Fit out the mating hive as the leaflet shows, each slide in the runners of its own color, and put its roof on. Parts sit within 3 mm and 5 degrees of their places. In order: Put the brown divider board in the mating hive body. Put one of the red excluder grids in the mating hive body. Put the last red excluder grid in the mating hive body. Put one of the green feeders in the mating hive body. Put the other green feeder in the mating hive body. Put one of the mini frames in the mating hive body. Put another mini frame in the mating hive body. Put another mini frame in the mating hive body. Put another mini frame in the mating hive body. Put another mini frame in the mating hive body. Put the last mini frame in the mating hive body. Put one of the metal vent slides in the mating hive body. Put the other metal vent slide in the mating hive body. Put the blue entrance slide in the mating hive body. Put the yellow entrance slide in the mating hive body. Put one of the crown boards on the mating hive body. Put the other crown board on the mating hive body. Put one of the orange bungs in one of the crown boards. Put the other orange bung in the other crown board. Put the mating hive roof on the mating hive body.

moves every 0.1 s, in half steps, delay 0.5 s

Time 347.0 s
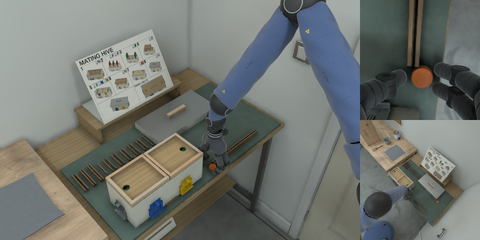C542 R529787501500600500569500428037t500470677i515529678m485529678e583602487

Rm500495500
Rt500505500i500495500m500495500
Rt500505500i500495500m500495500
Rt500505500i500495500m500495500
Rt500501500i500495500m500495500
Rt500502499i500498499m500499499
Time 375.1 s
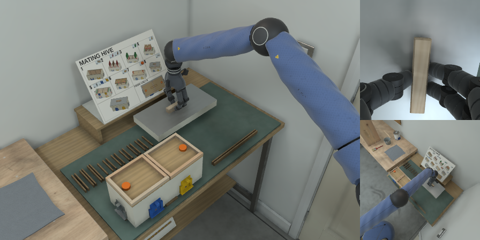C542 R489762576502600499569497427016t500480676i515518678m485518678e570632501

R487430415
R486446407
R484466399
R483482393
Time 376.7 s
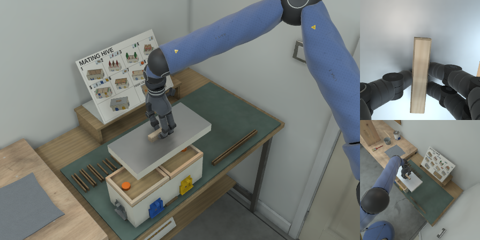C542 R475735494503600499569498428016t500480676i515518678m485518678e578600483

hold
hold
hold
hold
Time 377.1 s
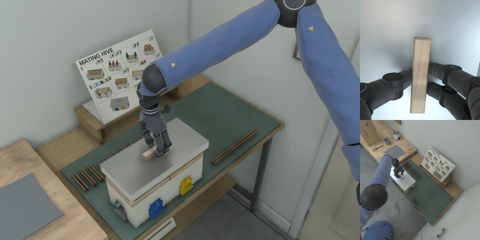C542 R472738475503600499569497427016t500480676i515518678m485518678e573601481

hold
hold
R504496500500498500500m500481492
R504498500498498500500
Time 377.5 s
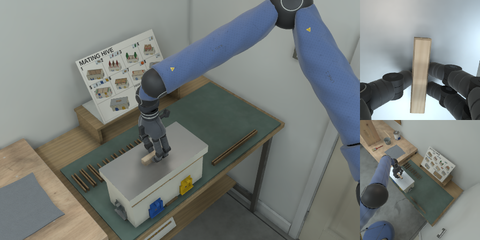C542 R472739474503600498569497427016t500480676i515518678m485518678e573602481

R504498500
R502498502498500500500
R502500502
R504502500
R504504500
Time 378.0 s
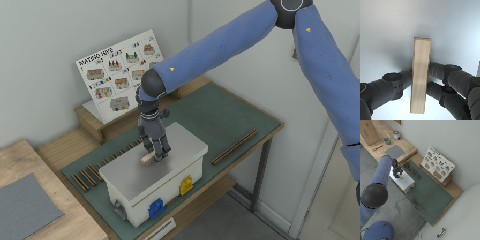C542 R472739474503600498569497428016t500480676i515518678m485518678e573602481

R504506500
R504510500
R504512498
R502514498
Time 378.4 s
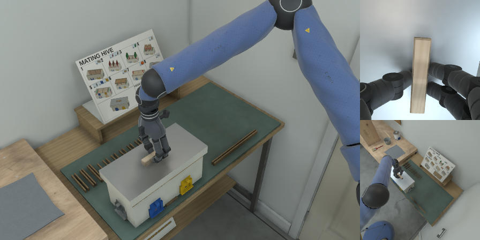C542 R472741474503600497569496428016t500480676i515518678m485518678e573603482

R502512498
R502508500
R504504500
hold
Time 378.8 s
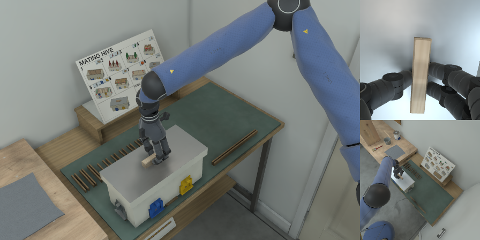C542 R472744474503600497569496428016t500480676i515518678m485518678e572605483

hold
hold
R502496498t500516494i500488495m500486494
Rt500505498i500496498m500495498
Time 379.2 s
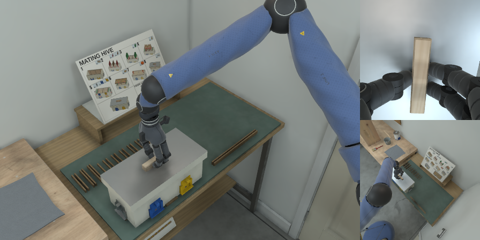C542 R472748474503600497569496428016t500480676i515518678m485518678e570607484

Rt500499500i500501500m500501500
Rt500498500i500502500m500502500
Rt500497500i500503500m500503500
Rt500496500i500504500m500504500
Rt500493500i500506500m500507500
Rt500496500
Ri500504500
hold
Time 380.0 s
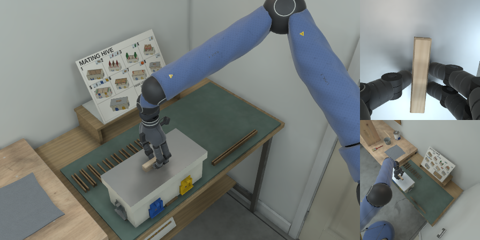C542 R472748474503600497569496428021t500477676i515521678m485520678e570607484

R504496500
R504490500
R504480500
R504462498t500499500
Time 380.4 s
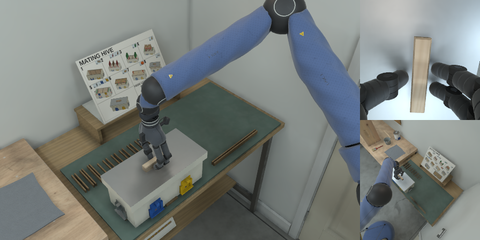C542 R472748474503600497569496428033t500472676i515527678m485527678e570607484

R506448498
R514438499
R522434499
R528430498
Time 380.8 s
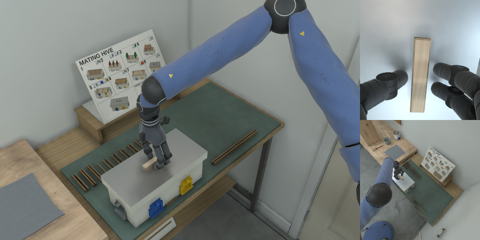C542 R472746474503600497569496428034t500472676i515528678m485527678e571606484

R534430498
R536434498e533466484
R532442496
R524456496e518488497
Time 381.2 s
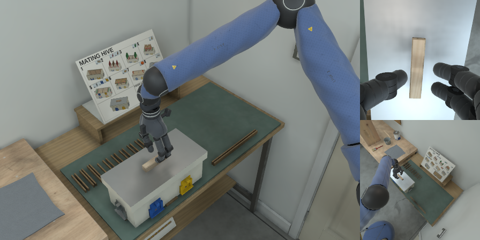C542 R474735474503600497569496428035t500471676i515528678m485527678e577600482

R516472499e507506510
R508486499
R504494500
hold
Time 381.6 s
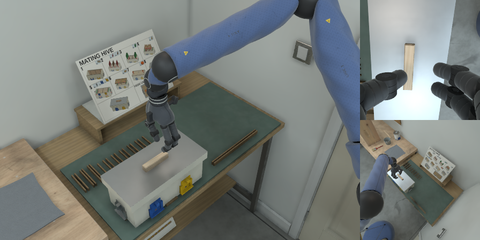C542 R481721474502600497570496428035t500471676i515528678m485527678e586592479

hold
hold
hold
hold
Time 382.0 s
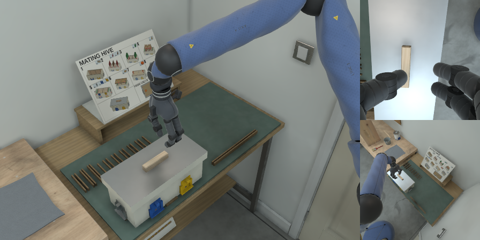C542 R482718474503600497570496428035t500471676i515528678m485527678e588592480

hold
hold
hold
hold
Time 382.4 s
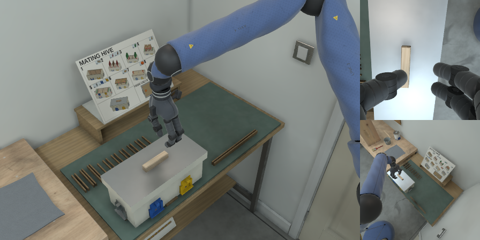C542 R482718474503600497570496428035t500471676i515528678m485527678e588592480

hold
hold
hold
hold
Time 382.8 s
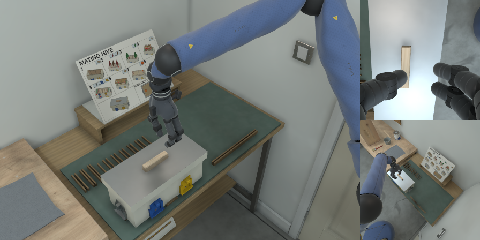C542 R482718474503600497570496428035t500471676i515528678m485527678e588592480

hold
hold
hold
hold
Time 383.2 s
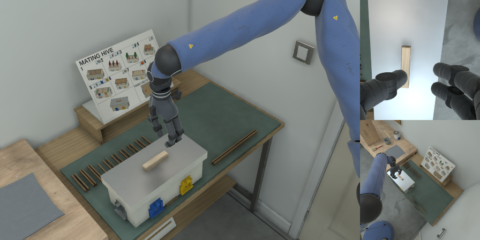C542 R482718474503600497570496428035t500471676i515528678m485527678e588592480

done
